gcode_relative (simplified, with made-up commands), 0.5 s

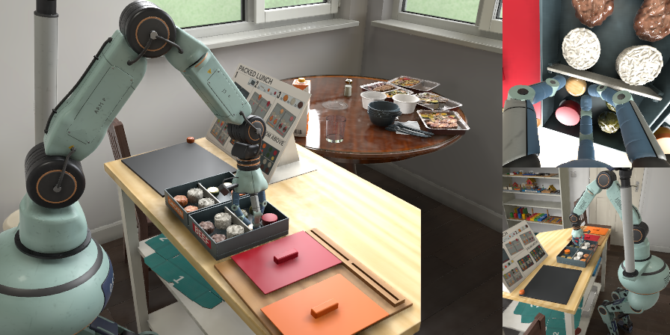R 415 51 33, 2 -17 -99, -5 98 -17, 28, tips 0 -43 147, 10 6 147, -10 6 147. Base. Camera 196 -1033 752, 18 88 -45, 98 -20 0

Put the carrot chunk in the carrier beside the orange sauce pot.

G91 G1 X-1.2 Y2.6 Z38.2 A0.0 B0.0 C0.5 S28.2
